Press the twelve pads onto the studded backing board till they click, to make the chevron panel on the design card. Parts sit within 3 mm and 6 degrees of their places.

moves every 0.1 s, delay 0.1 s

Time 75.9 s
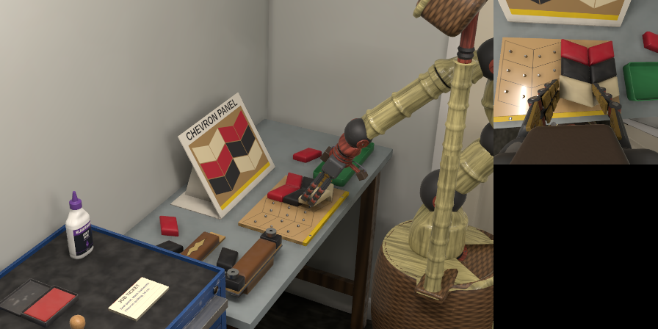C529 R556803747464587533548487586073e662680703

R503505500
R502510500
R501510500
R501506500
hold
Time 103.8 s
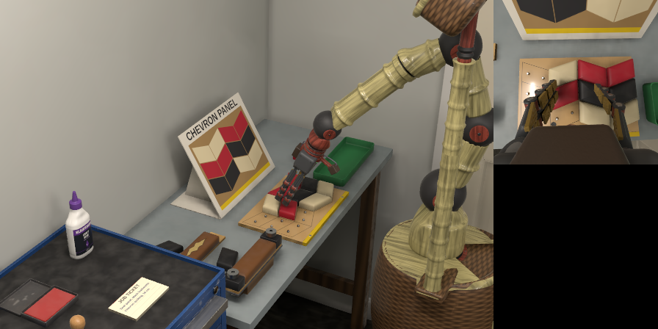C529 R537803747468592524548494587081e639673709

R505515508
R505518504
R505522505
R505521505
hold
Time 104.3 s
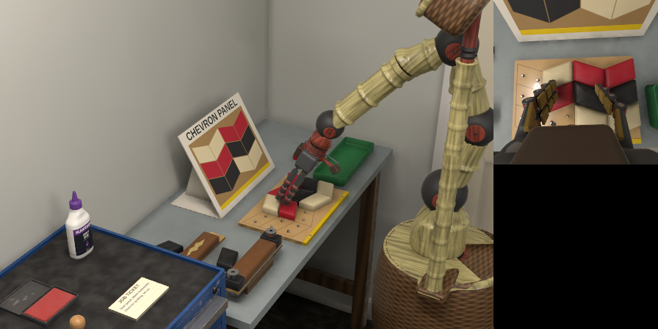C529 R538805749464591521548499587085e636673710

hold
R504520504
R502519502503499494500
R501509497503498494509
R500497493
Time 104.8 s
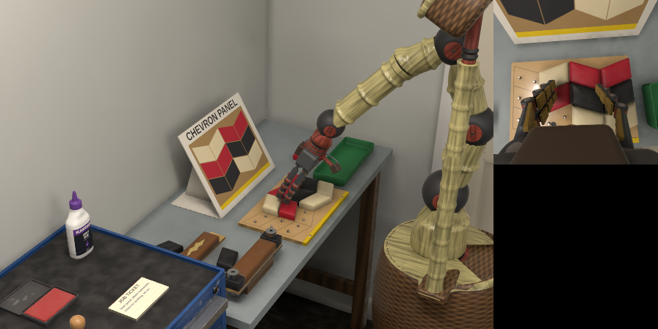C529 R539805751465591521550499586085e635672711

R500485492
R502473494
R495466485503501500500
R487468475
R479478466500500500500
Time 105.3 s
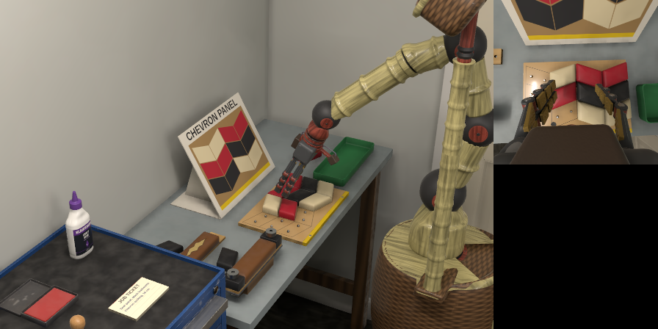C529 R536795746468592523549495587086e642672708

R476488461499500500500
R475496458498500500500
R475498457
R476499457498499501500
R475498457
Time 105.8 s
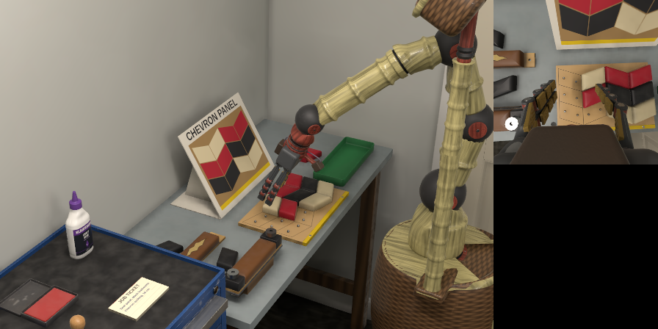C529 R521790723468592523549495587086e634672708

R475499458497499500500
R475499457
R475499457
R476498457498500501500
R476499458
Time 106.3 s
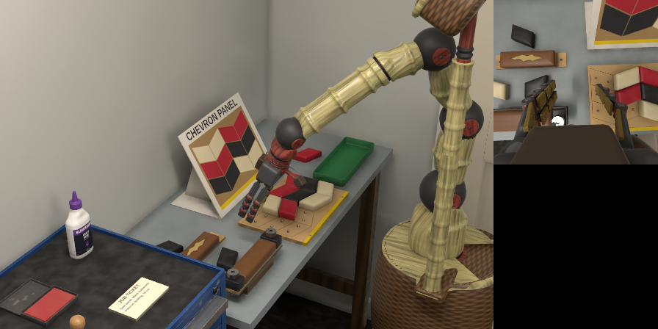C529 R507790701469593521549497587086e619674704

R476500459498499501500
R476505460498499501500
R477512462
R483521470498499501500
R489527480
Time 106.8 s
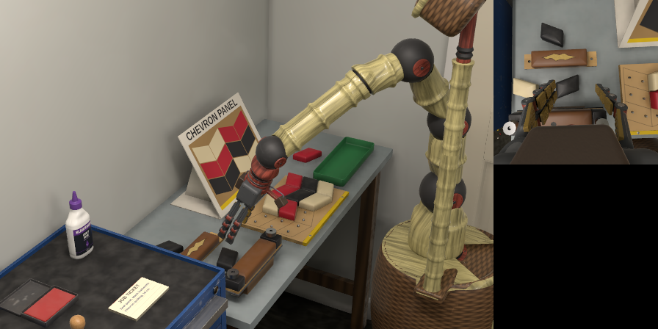C529 R495794682468593520548498587086e607678698

R495523491
R500516497
R501507500
R502503501499500500500
hold
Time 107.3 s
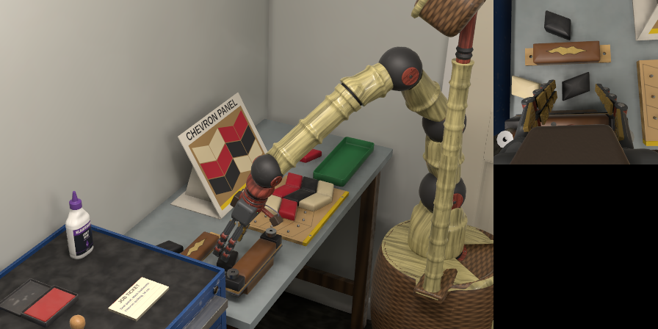C529 R493804678467593518548500588086e600682694

hold
hold
R499505501
R496511502500501501500
R496516502
R498515502
